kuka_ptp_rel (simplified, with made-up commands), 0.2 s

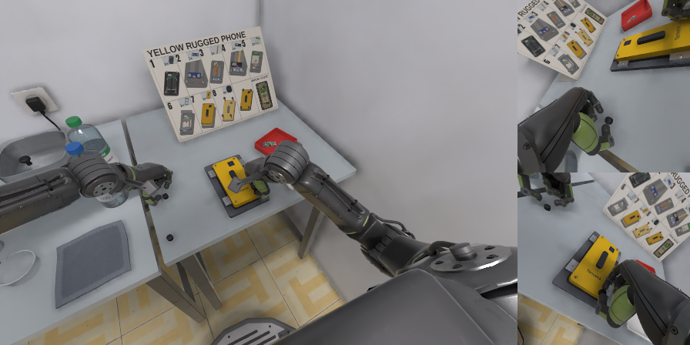R joints 21 28 -25 125 21 -98 31, 436 -171 31, -4 -1 -100, 99 10 -4, 4, tips 17 33 107, 18 58 109, 6 46 62, -10 44 56, -22 42 51. L joints 84 34 -103 92 65 -40 32, 544 71 14, 0 -1 -100, -78 63 0, 13, tips 18 -27 106, 17 -67 108, 7 -43 74, -10 -40 66, -21 -39 60. Torso joints 362. Base. Head -23 49. Camera 94 -31 537, 60 -26 -76, -39 -92 0

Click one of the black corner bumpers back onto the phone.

R: PTP_REL {A1 -0.14, A2 0.03, A3 -0.01, A4 -0.09, A5 -0.06, A6 0.22, A7 -0.03}
R: GRIP(7.4)
R: SET_thumb({thumb_x -0.2, thumb_y -8.1, thumb_z 2.3})
R: SET_index({index_x -1.0, index_y 7.9, index_z 2.0})
L: PTP_REL {A1 -1.56, A2 -0.56, A3 -0.16, A4 -1.03, A5 -1.50, A6 0.97, A7 0.43}
L: GRIP(13.8)
